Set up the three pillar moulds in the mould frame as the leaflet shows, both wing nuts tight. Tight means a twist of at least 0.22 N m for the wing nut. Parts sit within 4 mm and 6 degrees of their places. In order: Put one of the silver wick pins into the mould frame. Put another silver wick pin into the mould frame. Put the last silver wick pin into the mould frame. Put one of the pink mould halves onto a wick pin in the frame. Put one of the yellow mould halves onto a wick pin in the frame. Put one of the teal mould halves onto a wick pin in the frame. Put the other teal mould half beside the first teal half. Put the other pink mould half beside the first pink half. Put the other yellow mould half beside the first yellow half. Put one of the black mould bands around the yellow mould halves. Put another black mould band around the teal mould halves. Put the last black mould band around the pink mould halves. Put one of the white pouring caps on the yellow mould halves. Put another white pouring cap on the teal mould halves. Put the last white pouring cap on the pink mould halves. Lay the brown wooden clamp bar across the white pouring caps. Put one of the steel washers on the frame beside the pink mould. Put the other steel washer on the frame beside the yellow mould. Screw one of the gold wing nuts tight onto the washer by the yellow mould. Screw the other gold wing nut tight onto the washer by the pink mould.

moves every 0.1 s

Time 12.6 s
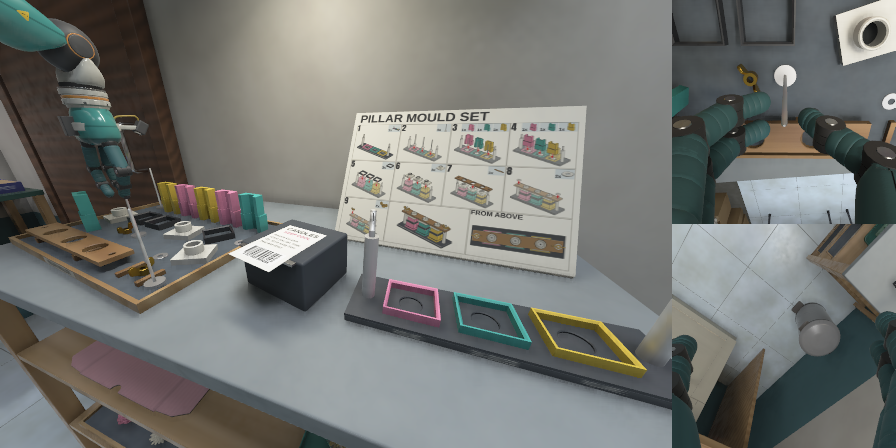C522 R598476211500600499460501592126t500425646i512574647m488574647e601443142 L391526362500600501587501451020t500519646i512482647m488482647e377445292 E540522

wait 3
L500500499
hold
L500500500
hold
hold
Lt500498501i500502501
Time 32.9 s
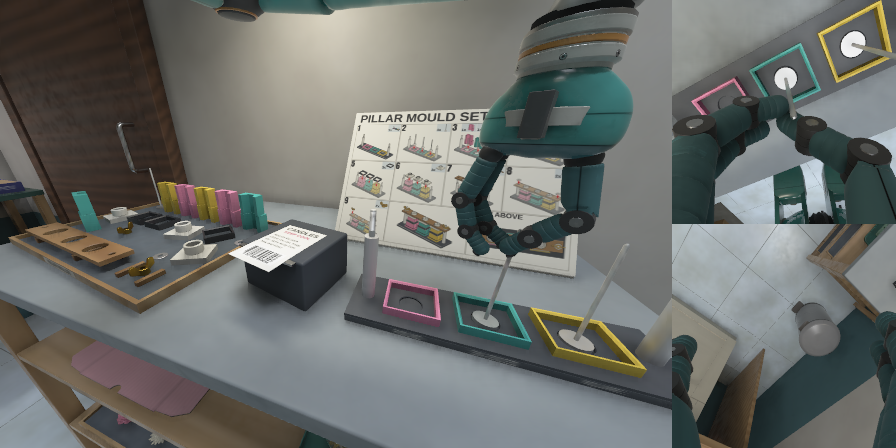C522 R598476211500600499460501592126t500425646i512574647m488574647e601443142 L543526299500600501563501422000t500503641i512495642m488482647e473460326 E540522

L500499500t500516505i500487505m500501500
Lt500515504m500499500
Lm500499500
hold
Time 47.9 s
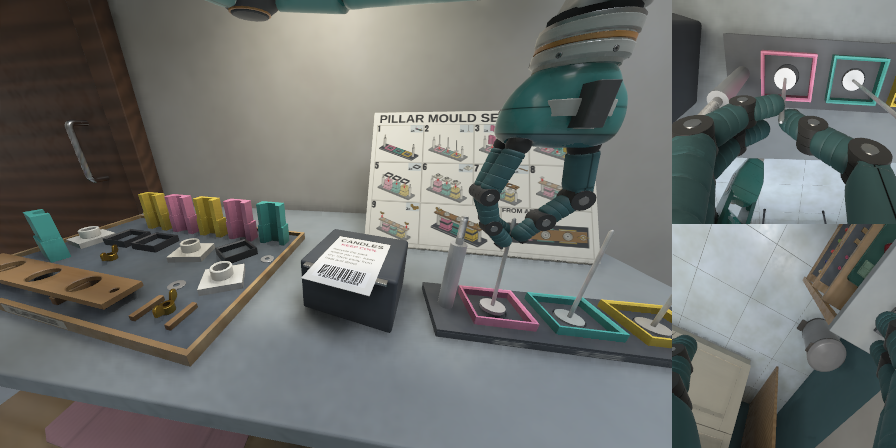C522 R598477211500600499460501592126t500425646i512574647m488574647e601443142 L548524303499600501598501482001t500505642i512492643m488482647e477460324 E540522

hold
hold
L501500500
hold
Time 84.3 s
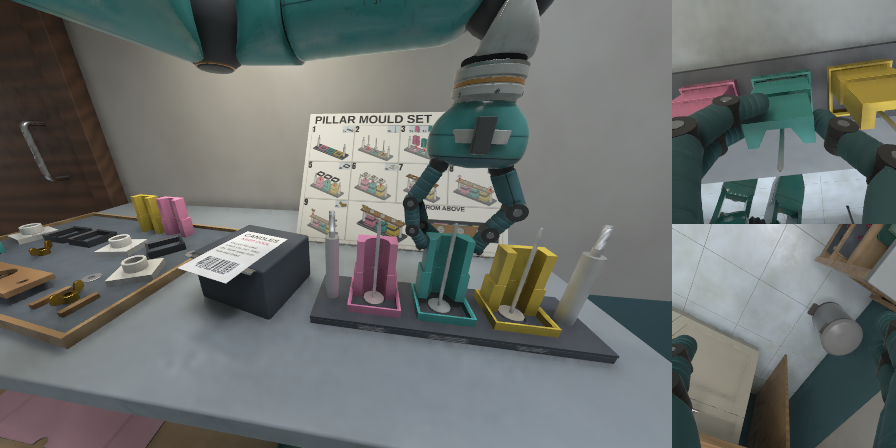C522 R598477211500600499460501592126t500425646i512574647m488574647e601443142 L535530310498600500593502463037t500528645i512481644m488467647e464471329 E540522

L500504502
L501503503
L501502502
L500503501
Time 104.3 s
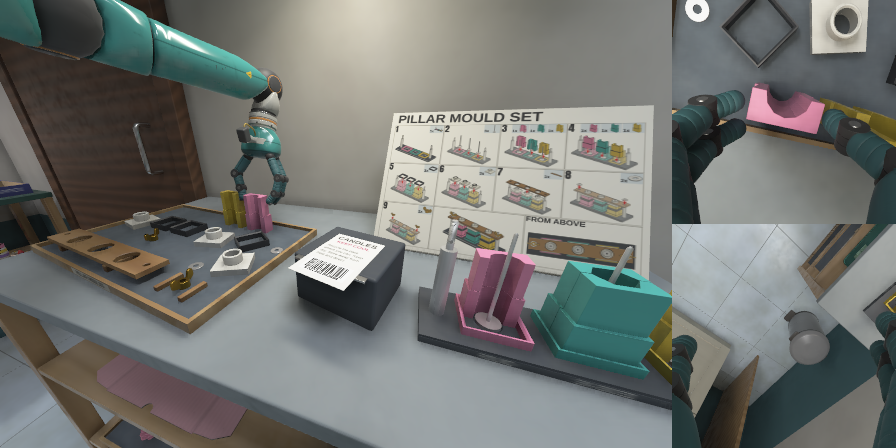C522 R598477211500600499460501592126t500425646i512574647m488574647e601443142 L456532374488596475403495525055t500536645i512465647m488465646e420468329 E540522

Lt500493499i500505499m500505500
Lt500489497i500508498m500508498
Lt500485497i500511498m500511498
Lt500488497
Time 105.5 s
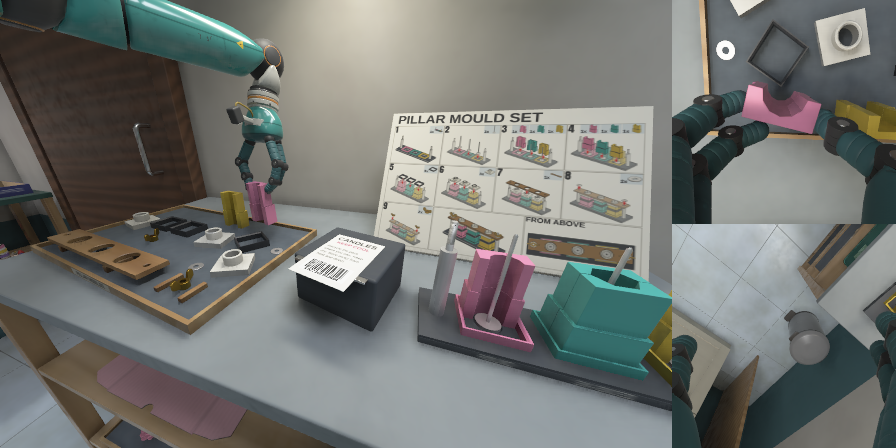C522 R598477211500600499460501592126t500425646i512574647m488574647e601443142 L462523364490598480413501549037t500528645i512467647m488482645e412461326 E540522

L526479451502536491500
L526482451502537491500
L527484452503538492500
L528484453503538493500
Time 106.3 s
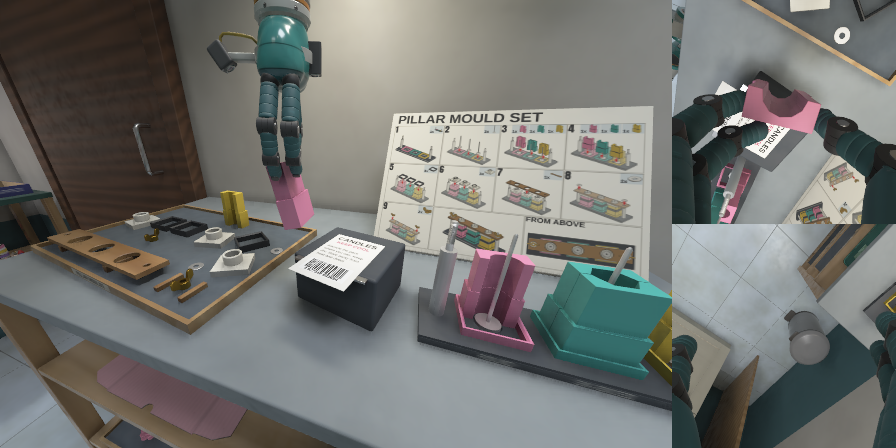C522 R598477211500600499460501592126t500425646i512574647m488574647e601443142 L486508323498600500510500600037t500528646i512467647m488481645e413454325 E540522

L537485462505537498500m500499500
L539484465505537498500
L541485467506537499500
L542486469506537501500
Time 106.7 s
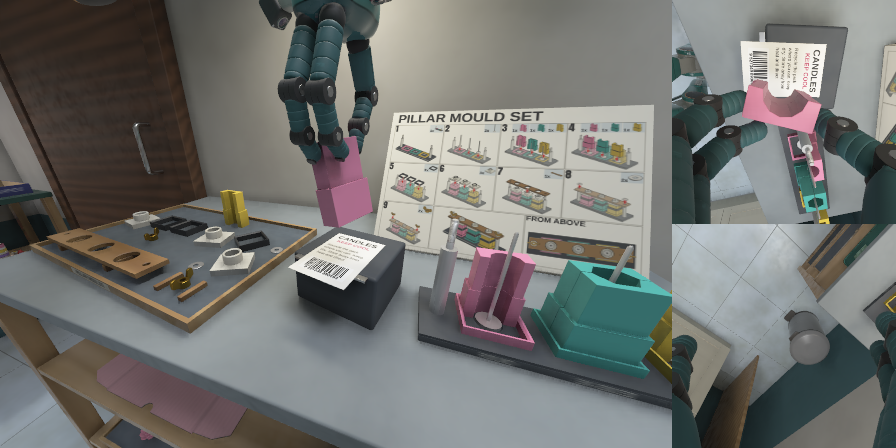C522 R598477211500600499460501592126t500425646i512574647m488574647e601443142 L503501308502600509562491578038t500528646i512467647m488480645e433454330 E540522

L544487471507537502500
L545489473507537502500e558487494
L545495475508537503500e553483489
L545504478508535503500e551491487
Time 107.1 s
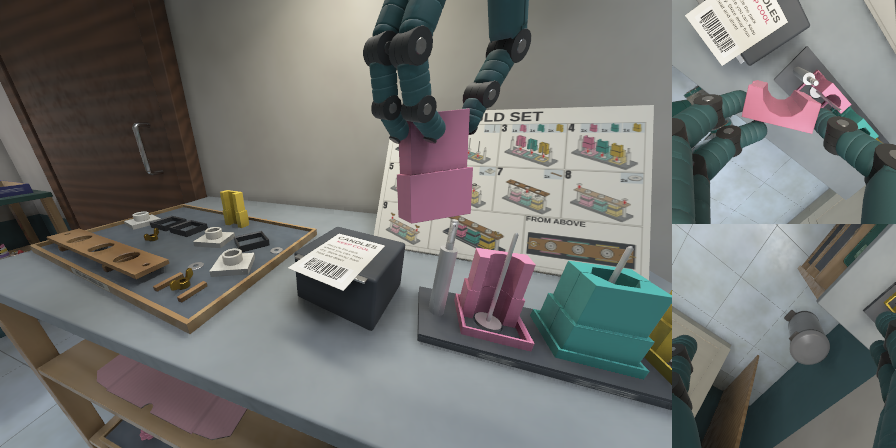C522 R598477211500600499460501592126t500425646i512574647m488574647e601443142 L523497296506598518595489530038t500528646i512467647m488480645e459450328 E540522

L542518483507531503500
L537531491506526503500
L528542498505520503500
L519550504504513501500
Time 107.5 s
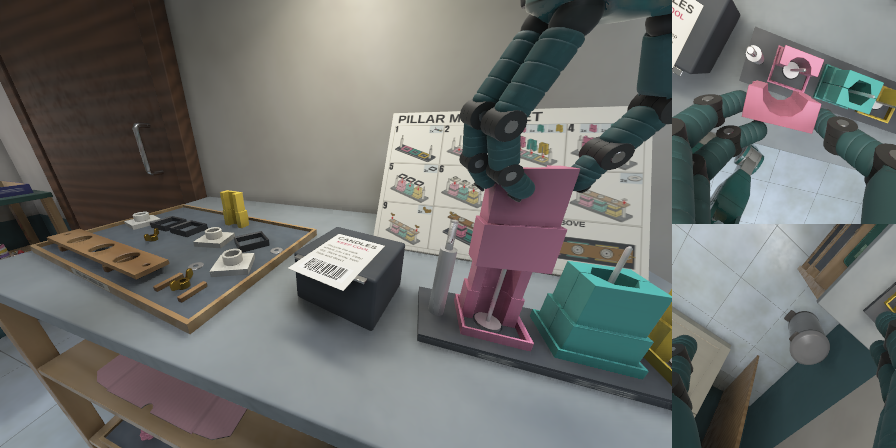C522 R598477211500600499460501592126t500425646i512574647m488574647e601443142 L539509291508597525599494489038t500528646i512467647m488480645e476456323 E540522

L512547507502507500500
L506537507
L502523505
L500510503
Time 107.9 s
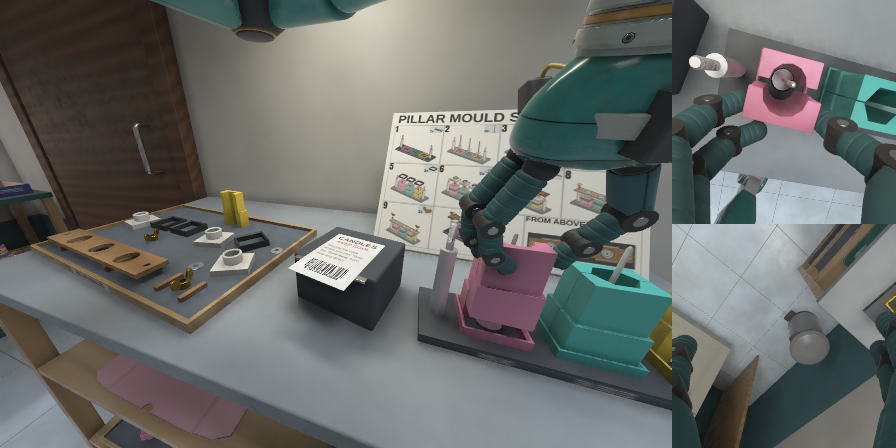C522 R598477211500600499460501592126t500425646i512574647m488574647e601443142 L543525293509596526598495483038t500528646i512467647m488480645e478465324 E540522

L499502501500500500500
L499500500
hold
L501501501
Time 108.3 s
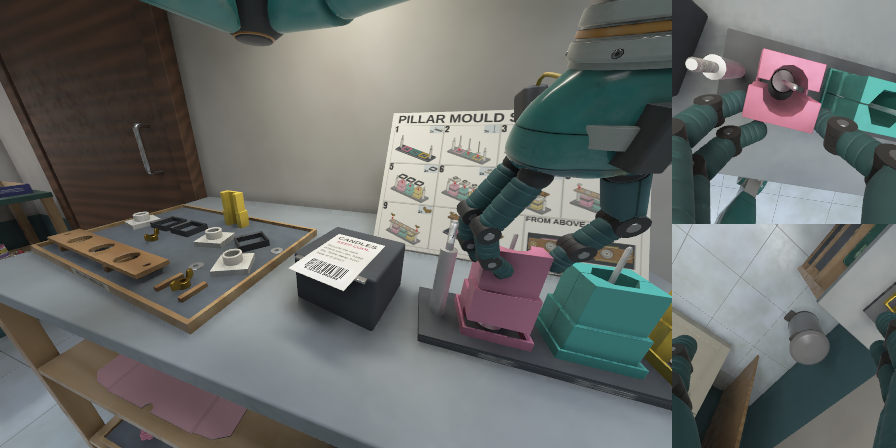C522 R598477211500600499460501592126t500425646i512574647m488574647e601443142 L543526293509596526598495483038t500528646i512467647m488480645e478466324 E540522

L502503502501499500500
L503504502501498500500
L502505502
L501505502501499500500
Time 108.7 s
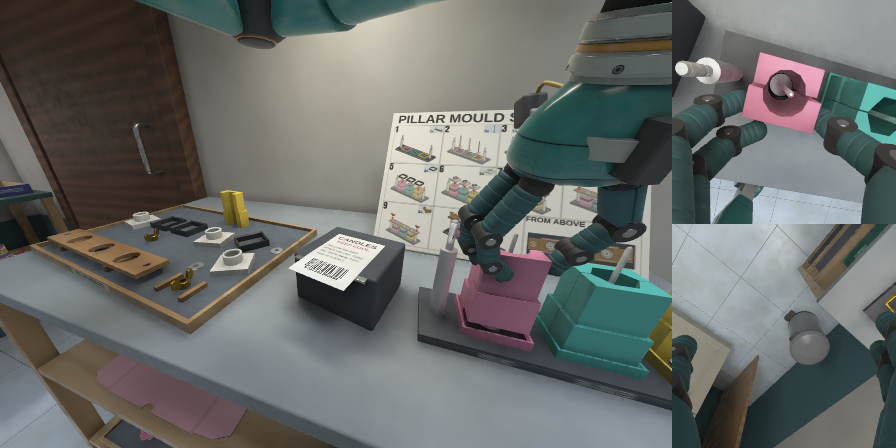C522 R598477211500600499460501592126t500425646i512574647m488574647e601443142 L544528294509596527599495485038t500528646i512467647m488480645e479467323 E540522

L501504501
L501504500
L500504499
L499504499
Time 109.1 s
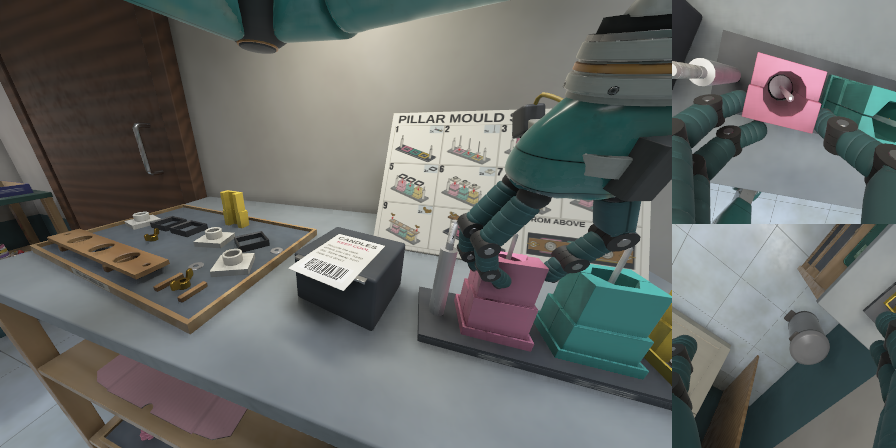C522 R598477211500600499460501592126t500425646i512574647m488574647e601443142 L544530294509596528599495485038t500528646i512467647m488480645e479468323 E540522

L499503498
L499503498
L499503498
L499503499
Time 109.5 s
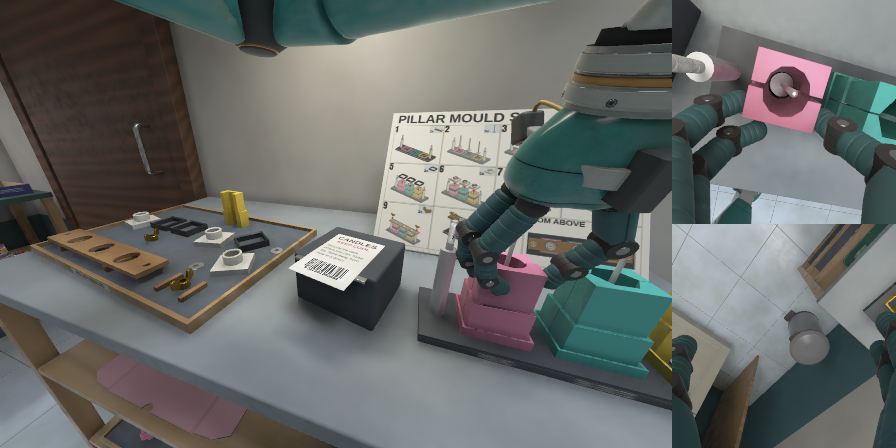C522 R598477211500600499460501592126t500425646i512574647m488574647e601443142 L544531294509596528599495485038t500528646i512467647m488480645e480469323 E540522

L500503500
L501502501
L501501502
L500501502
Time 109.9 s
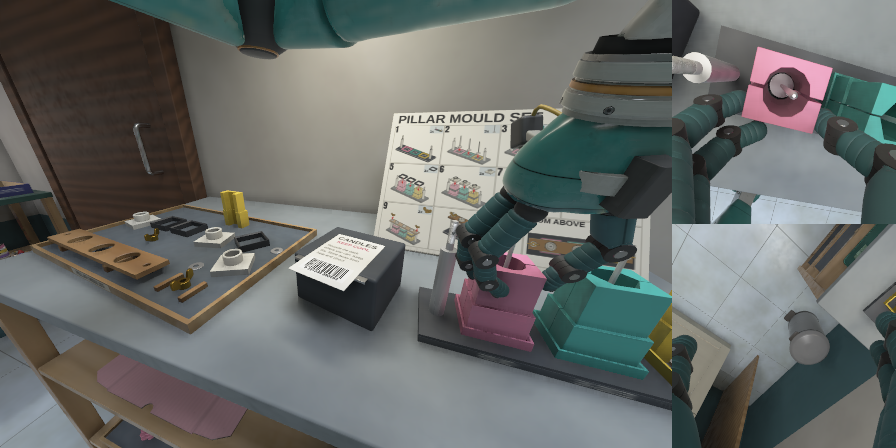C522 R598477211500600499460501592126t500425646i512574647m488574647e601443142 L544532294509596528599495485038t500528646i512467647m488480645e480469323 E540522

L500501501
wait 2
Lt500495499i500508499
L500500500t500499500i500500501
Lt500502500i500499500m500498500
Lt500503500i500497500m500497500
Lt500504499i500497499m500495500
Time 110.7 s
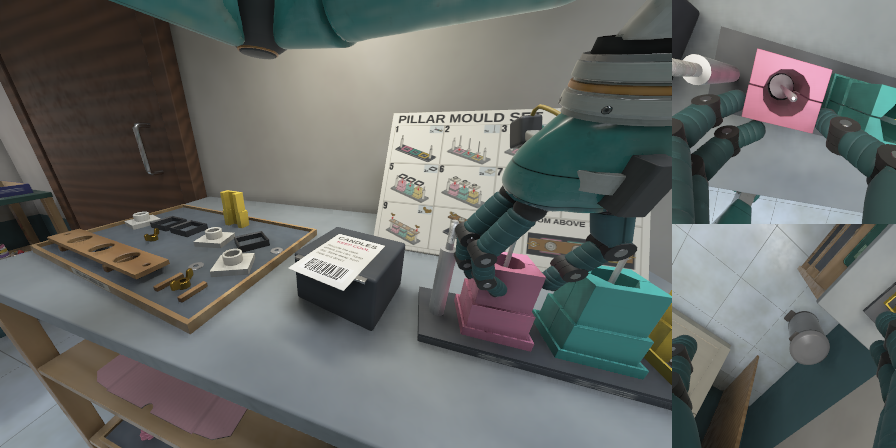C522 R598477211500600499460501592126t500425646i512574647m488574647e601443142 L544532294509596528599495485042t500531646i512465648m488478645e479469323 E540522

Lt500508500i500493499m500488501
L500499500t500509500i500493499m500485501
L500496500i500497499m500487501
L500486500i500501500
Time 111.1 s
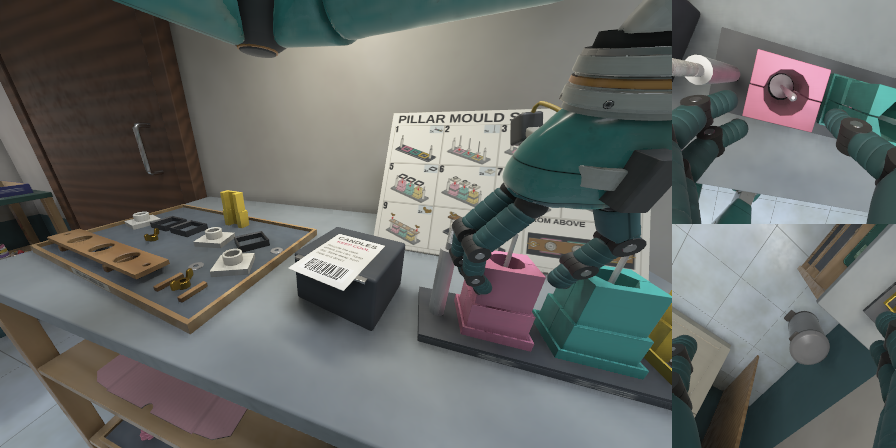C522 R598477211500600499460501592126t500425646i512574647m488574647e601443142 L544530294509596528599495485061t500539646i512459646m488464646e479469323 E540522

L500475501
L499464501m500498500
L497459502499498500500
L488465506497491499500
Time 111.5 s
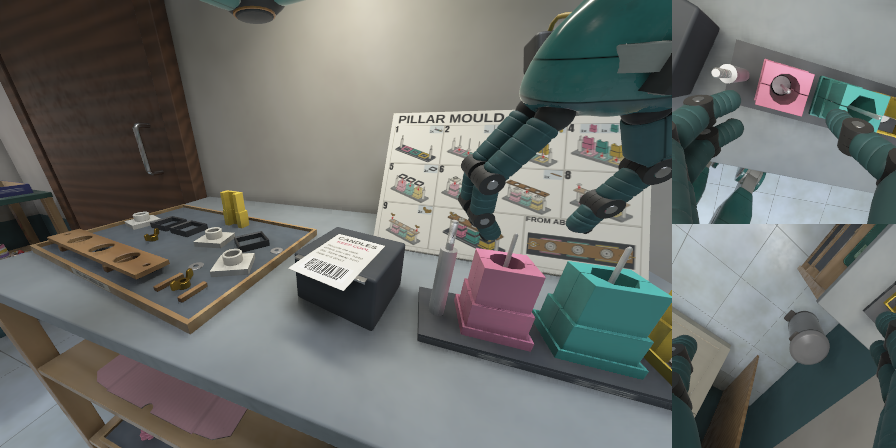C522 R598477211500600499460501592126t500425646i512574647m488574647e601443142 L542515295508596527599495488062t500540646i512461647m488462646e478461323 E540522

L477477512496484497500
L463490518494475496500e459494514
L451500524492468495500e445498516
L446504526491464495500
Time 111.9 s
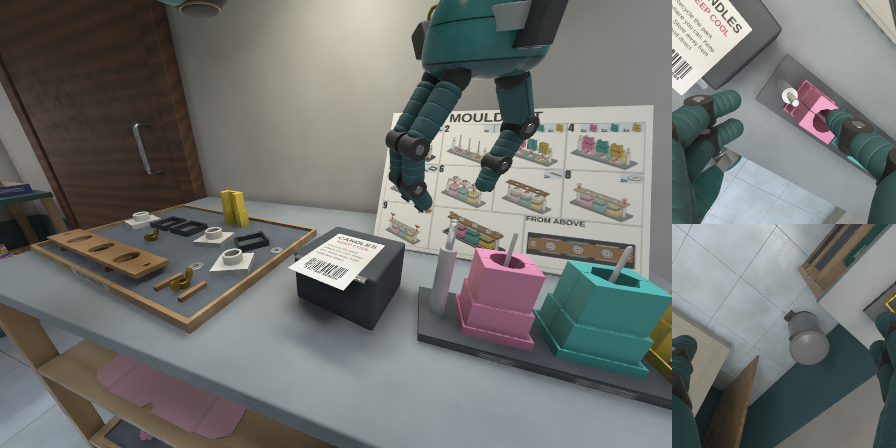C522 R598477211500600499460501592126t500425646i512574647m488574647e601443142 L525511304506598520595488529062t500540646i512461647m488462646e460457329 E540522

L444506527491462497500
L445505528492462498500
L446507529492462498500
L448507531493462499500
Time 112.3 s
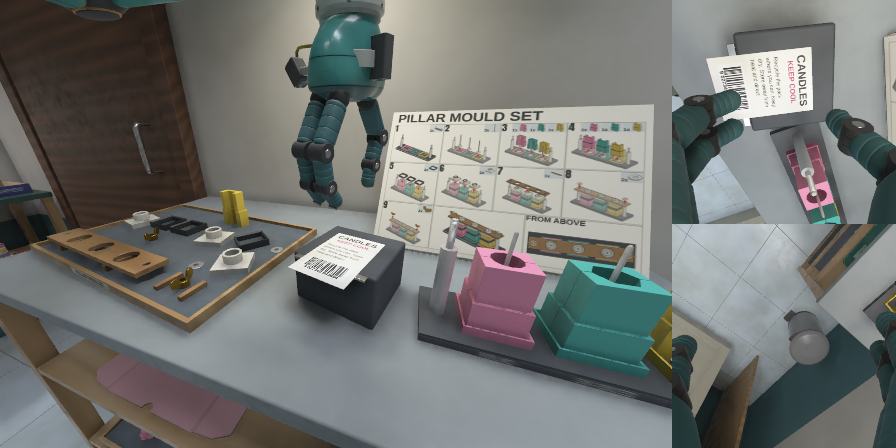C522 R598477211500600499460500592126t500425646i512574647m488574647e601443142 L500514316502600509562492578062t500540646i512461647m488462646e431458331 E540522

L449507533493462501500
L451506536493462501500
L453506538494462502500e460489481
L454507540495462504500
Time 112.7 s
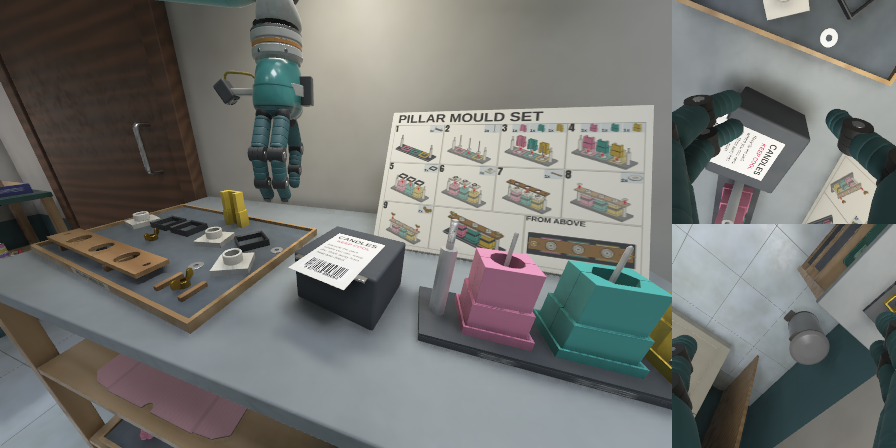C522 R598477211500600499460500592126t500425646i512574647m488574647e601443142 L479517333497600499507501600062t500540646i512461647m488462646e409455323 E540522

L457507542495462504500
L458508545495462505500
L460506548496462506500
L462507549496462508500
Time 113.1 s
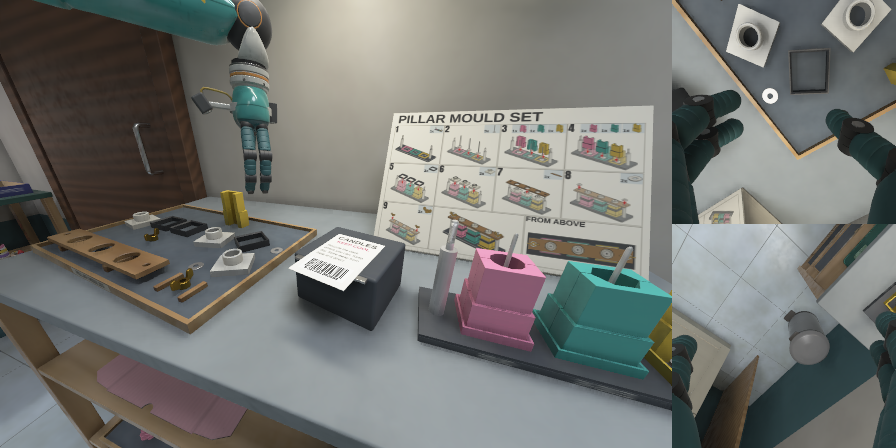C522 R598477211500600499460501592126t500425646i512574647m488574647e601443142 L461520353494599488450507586062t500540646i512461647m488462646e402454320 E540522

L463507549497462509500
L464507549498463509500
L465507548498465510500
L470507543498469510500
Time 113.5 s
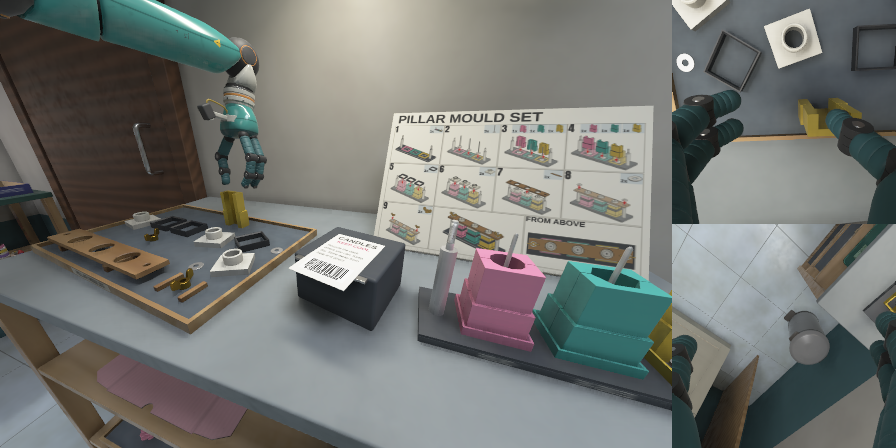C522 R598477211500600499460501592126t500425646i512574647m488574647e601443142 L446523374490597478411501547062t500540646i512461647m488462646e409460324 E540522

L476507536499475509500
L485508522500484506500
L493509510500493503500
L498506503
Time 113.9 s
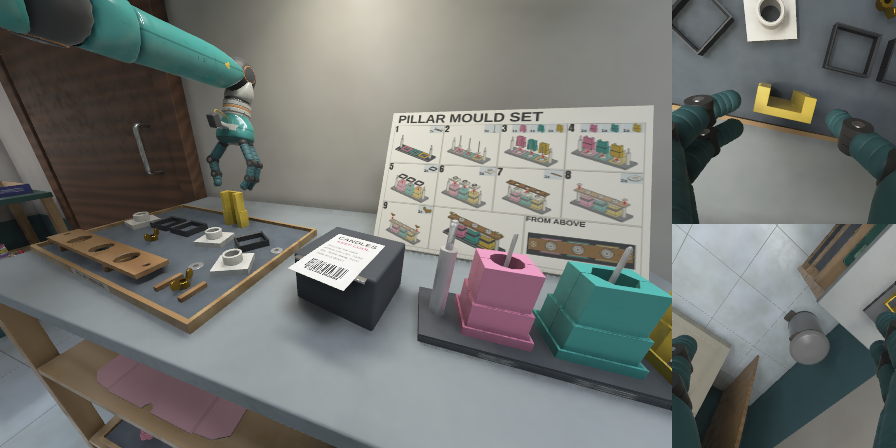C522 R598477211500600499460501592126t500425646i512574647m488574647e601443142 L440526382488596474404495527062t500540646i512461647m488462646e418465328 E540522

L500502501501500501500
hold
hold
L501500500
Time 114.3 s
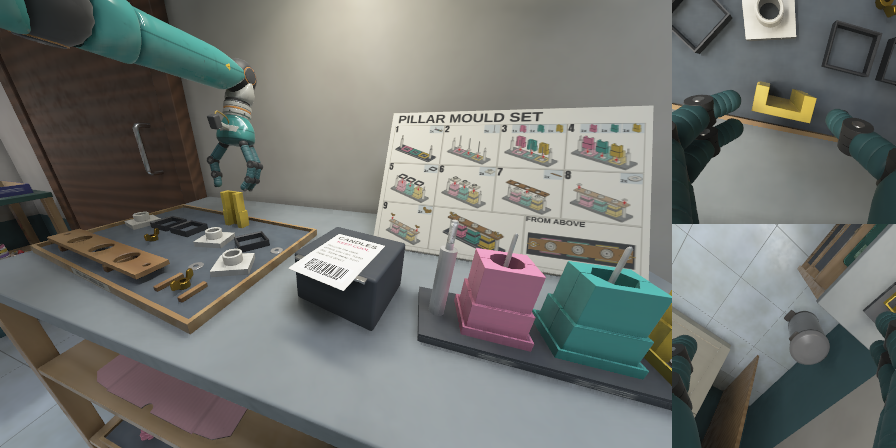C522 R598477211500600499460501592126t500425646i512574647m488574647e601443142 L440526383487596475404494527062t500540646i512461647m488462646e418465328 E540522

hold
L501500500
L502500500
hold
hold
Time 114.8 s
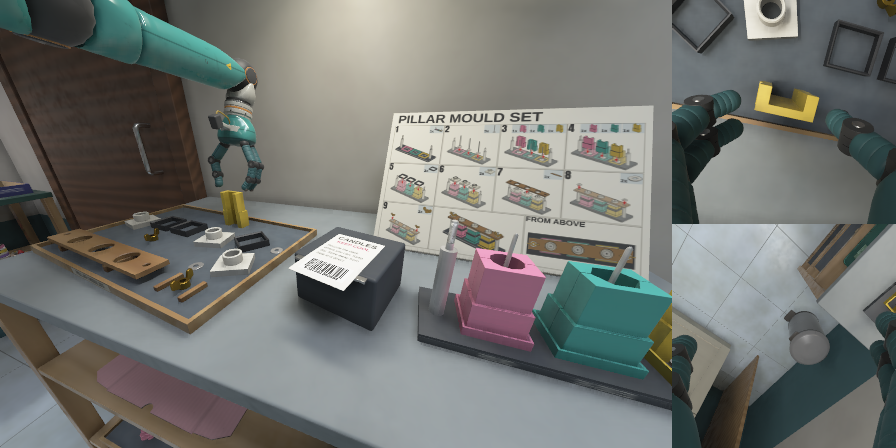C522 R598477211500600499460501592126t500425646i512574647m488574647e601443142 L440526383487596475404494527062t500540646i512461647m488462646e419465329 E540522

hold
L498507500
L497513500
L498515500500499499500
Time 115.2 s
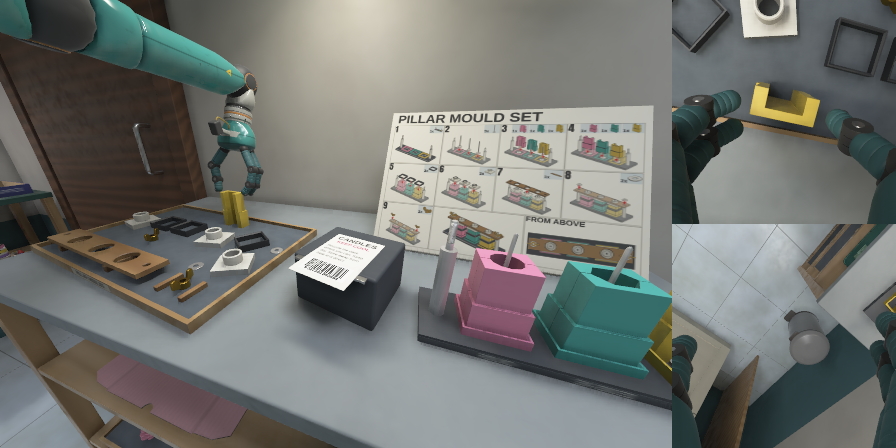C522 R598477211500600499460501592126t500425646i512574647m488574647e601443142 L440530383488596475404495527062t500540646i512461647m488462646e418466329 E540522

L499513500
hold
L500502500
hold
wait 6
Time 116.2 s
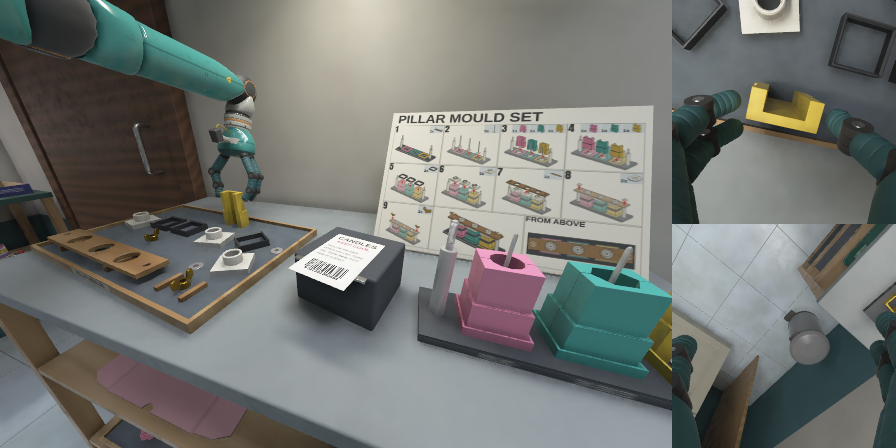C522 R598477211500600499460501592126t500425646i512574647m488574647e601443142 L439533383488596475404495526062t500540646i512461647m488462646e418468329 E540522

L500500500500500501500t500492500i500508500m500508501
L501500500t500488500i500512500m500512501
Lt500488500i500512500
Lt500496499i500503499m500503499
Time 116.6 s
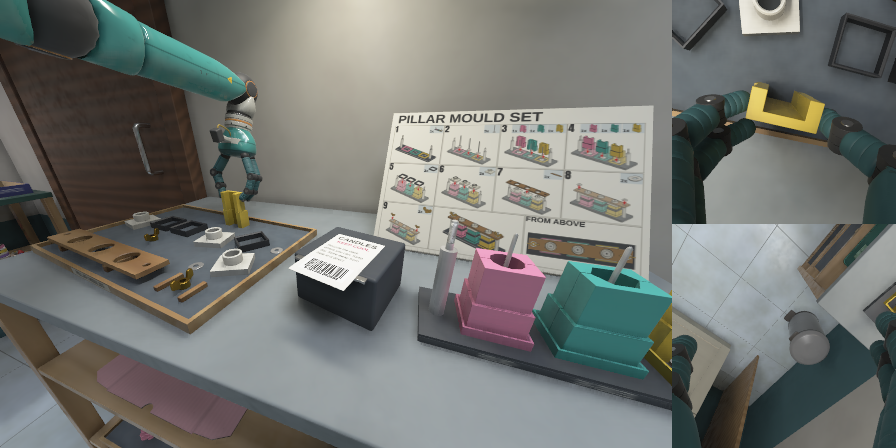C522 R598477211500600499460501592126t500425646i512574647m488574647e601443142 L440533382488596475404494526044t500531646i512469647m488472647e419468329 E540522

Lt500494498i500505498m500503498
Lt500489497i500509498m500506498
Lt500488497i500511498
L501499499t500488497i500513498m500507499
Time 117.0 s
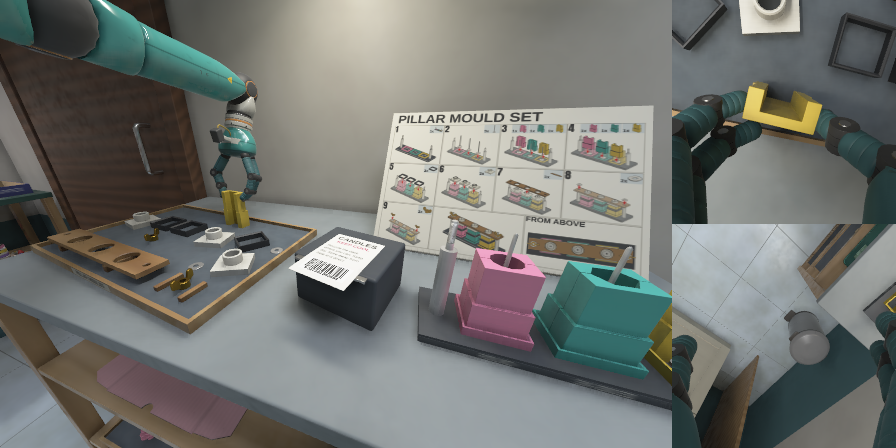C522 R598477211500600499460501592126t500425646i512574647m488574647e601443142 L440533382488596475404494526040t500529645i512468647m488477645e419468329 E540522

L503495498501502499500t500488497i500515497m500505499
L508490496501505499500i500516496m500504499
L521485489500511497500i500517496e495487497
L535483482500518494500m500502500
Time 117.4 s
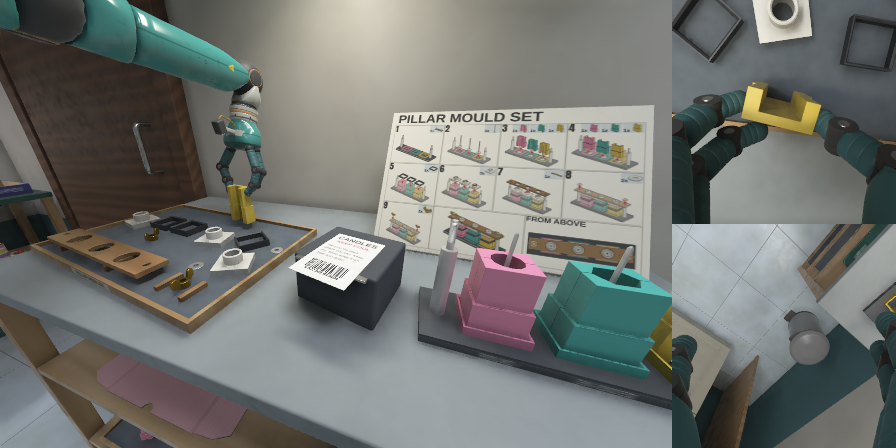C522 R598477211500600499460501592126t500425646i512574647m488574647e601443142 L446528379488597477408498538037t500528645i512467647m488481644e417464328 E540522

L545482476501523493500
L551481473502527492500
L553482471502528492500
L554482471502529493500
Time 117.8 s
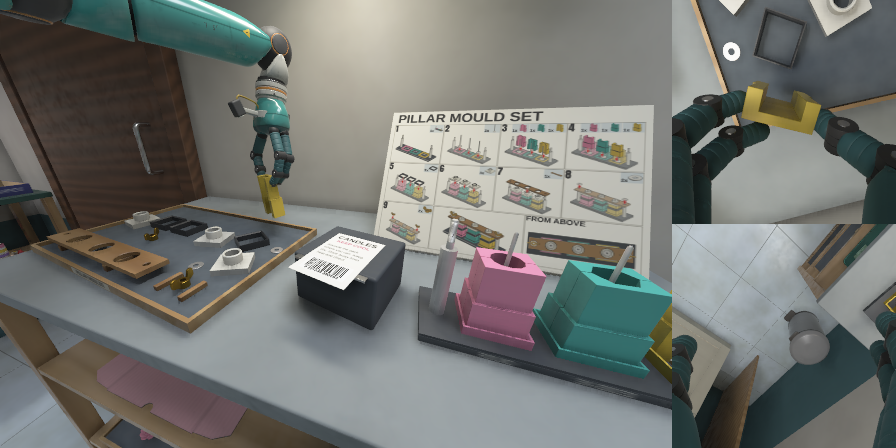C522 R598477211500600499460501592126t500425646i512574647m488574647e601443142 L468520367491598485431505572037t500528645i512467647m488482644e416460327 E540522

L555482471502529493500
L554483471502529494500
L553483470502529495500
L552483468502529495500e526494505
